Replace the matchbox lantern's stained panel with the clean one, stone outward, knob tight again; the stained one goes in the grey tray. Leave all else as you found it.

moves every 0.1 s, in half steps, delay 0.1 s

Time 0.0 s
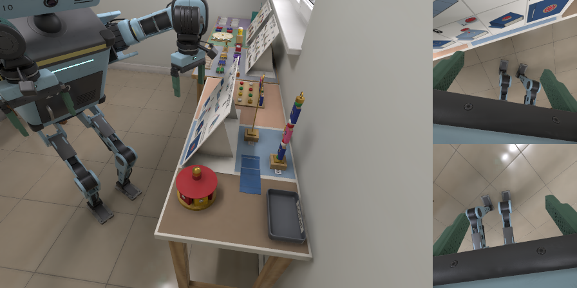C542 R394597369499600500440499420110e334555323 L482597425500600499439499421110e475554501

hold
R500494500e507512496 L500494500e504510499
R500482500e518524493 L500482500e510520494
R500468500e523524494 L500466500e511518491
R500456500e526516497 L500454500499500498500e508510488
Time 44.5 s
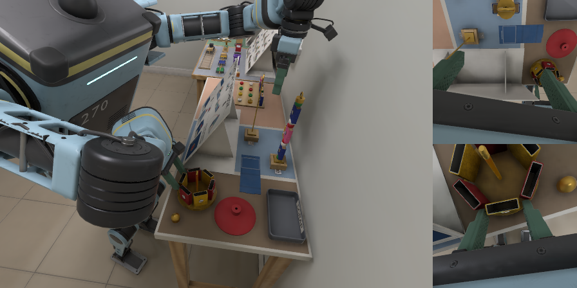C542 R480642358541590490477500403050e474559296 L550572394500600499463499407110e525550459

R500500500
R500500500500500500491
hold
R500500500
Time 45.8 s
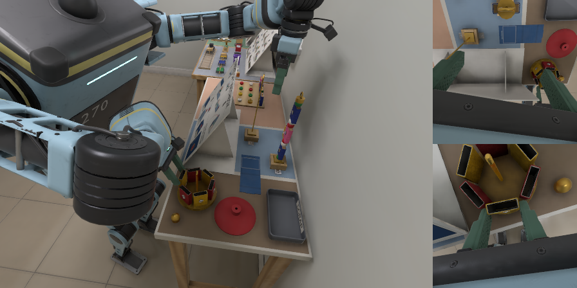C542 R480636358541591490477500403041e474555295 L550572394500600499463499407110e525550459

hold
R500496500
hold
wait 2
R500480500
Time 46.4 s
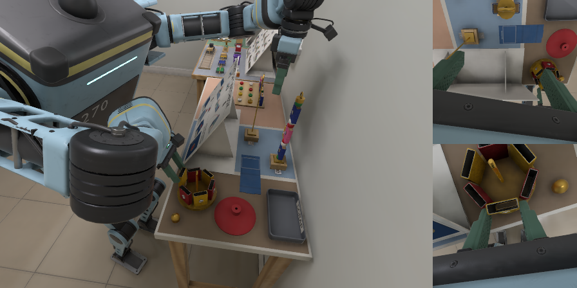C542 R480634358541590490477500403041e473554295 L550572394500600499463499407110e525550459

R500456497
R499438480500498500500
R499434459500496500500
R520456439500494500500
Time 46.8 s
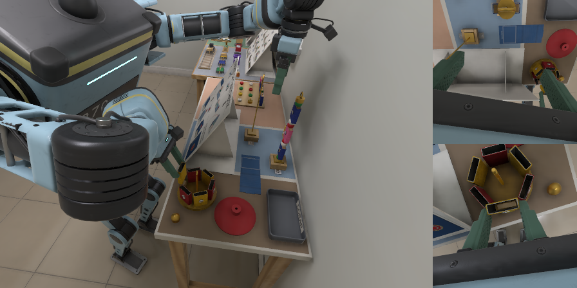C542 R480624355542590490478500402041e469545288 L550572394500600499463499407110e525550459

R546484430500492500500e443472422
R577498449500492500500e459486448
R600500474e486494483
R611500486500498500500e503500503
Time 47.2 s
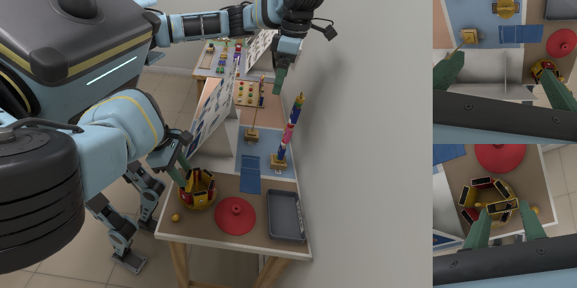C542 R493621344542590493484500401041e461541277 L550572394500600499463499407110e525550459

R612498487e511502509
R612498487502498499500e513508515
R611500486e518508521
R611500486499498498500e522512526
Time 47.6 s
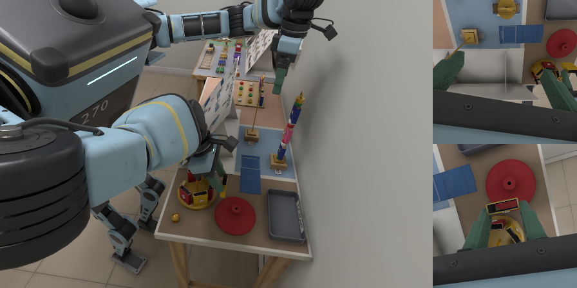C542 R517620341542591494485500401041e464542280 L550572394500600499463499407110e525550459

R612500487499496498500e526520531
R613498489e528524537
R608504488502498499500e530528542
R589526491e527534542
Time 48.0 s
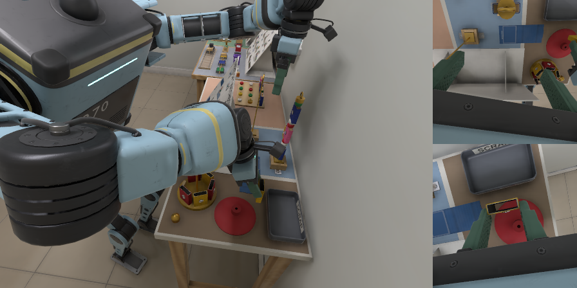C542 R542620338542590494487500401041e470547288 L550571394500600499463499407110e525550459

R563554494500498500500
R534556497499498498500
R510548499
R498528501
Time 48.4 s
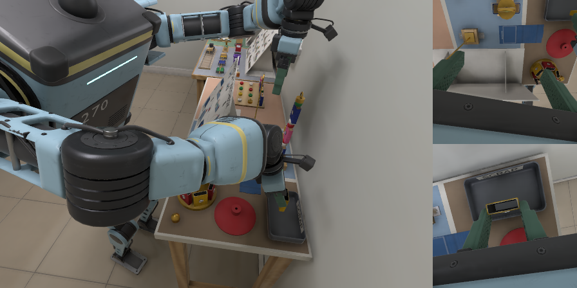C542 R554630337543590495488500401041e473555294 L550572394500600499463499407110e525550459

hold
hold
hold
R500514500
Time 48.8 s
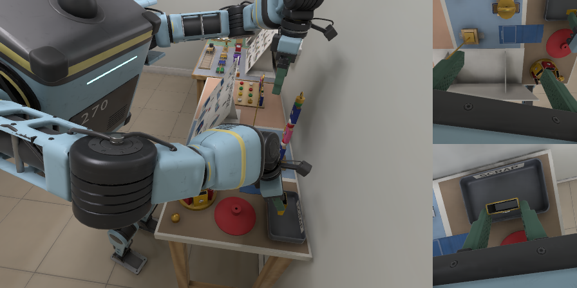C542 R553632337543590495488500401041e473556294 L550572394500600499463499407110e525550459

R500528500
R500536500
R500536500
R498534501
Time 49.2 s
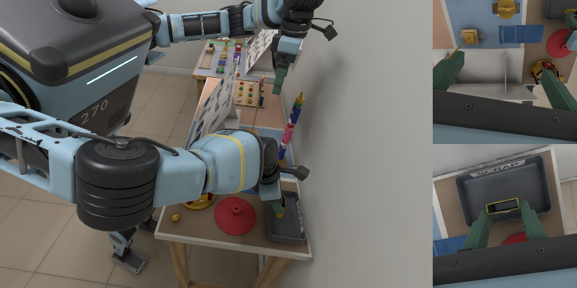C542 R553638337543590495488500401041e474560295 L550572394500600499463499407110e525550459

R500526500500500500515
R500516500
hold
hold
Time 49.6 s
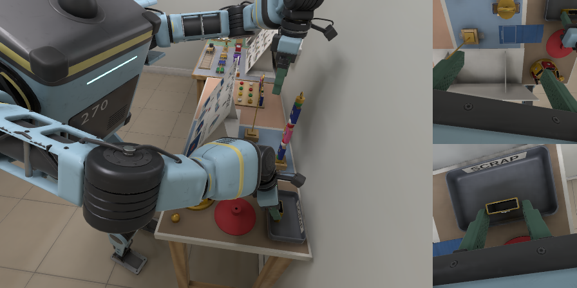C542 R553643337543590495488500401056e474563296 L550572394500600499463499407110e525550459

hold
hold
Le498488504
Le496474508
Le493460514
